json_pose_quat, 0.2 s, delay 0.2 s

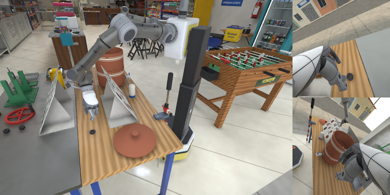R 645 18 1189, 0 0 -100, -27 96 0, 36, tips 14 25 134, 25 77 136, 6 77 136, -11 43 71. L 203 841 922, 11 15 -98, 96 -26 7, 28, tips 15 -20 122, 16 -81 124, 7 -47 80, -11 -43 71. Base. Camera -402 1214 1481, 44 -72 -54, -84 -54 4
{"right": {"position": [0.645, 0.018, 1.189], "rotation": [0.001, -0.134, 0.991, 0.000], "gripper": 0.036, "thumb": [0.014, 0.025, 0.134], "index": [0.025, 0.077, 0.136], "middle": [0.006, 0.077, 0.136], "ring": [-0.011, 0.043, 0.071]}, "left": {"position": [0.203, 0.841, 0.922], "rotation": [0.025, -0.789, -0.608, -0.087], "gripper": 0.028, "thumb": [0.015, -0.020, 0.122], "index": [0.016, -0.081, 0.124], "middle": [0.007, -0.047, 0.080], "ring": [-0.011, -0.043, 0.071]}, "base": [0.000, 0.000, 0.000]}

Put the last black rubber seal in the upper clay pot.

{"right": {"thumb": [0.015, 0.025, 0.134], "index": [0.025, 0.077, 0.135]}, "left": {"position": [0.203, 0.841, 0.873], "rotation": [0.026, -0.789, -0.607, -0.089], "gripper": 0.027, "thumb": [0.014, -0.020, 0.122], "middle": [0.007, -0.047, 0.079], "ring": [-0.011, -0.043, 0.072]}, "base": [0.000, 0.000, -0.001]}
